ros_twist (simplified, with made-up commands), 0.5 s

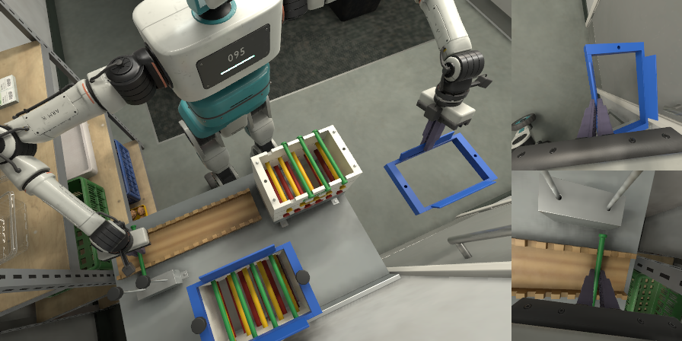R 291 -536 27, -4 -17 -99, -20 -96 17, 11. L 567 398 178, 34 -7 -94, 92 -19 34, 5. Base. Camera 589 -220 912, -33 18 -93, 56 82 -4

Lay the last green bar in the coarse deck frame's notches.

right_twist: {linear: {x: -0.002, y: 0.004, z: 0.058}, angular: {x: 0.00, y: 0.00, z: 0.00}}
right_gripper: {position: 0.000}
left_twist: {linear: {x: 0.000, y: 0.000, z: 0.000}, angular: {x: 0.00, y: 0.00, z: 0.00}}
left_gripper: {position: 0.000}
cmd_vel: {linear: {x: 0.000, y: 0.000}, angular: {z: 0.000}}
